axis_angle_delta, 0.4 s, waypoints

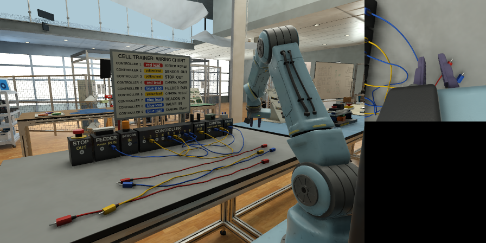R 531 -362 101, 27 -37 -89, -82 -57 -1, 25. Base. Camera -112 507 293, 81 -56 -17, -57 -82 -1

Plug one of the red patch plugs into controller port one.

position: -5.6 1.1 -2.6; rotation: 0.00 0.02 -1.00 20.6
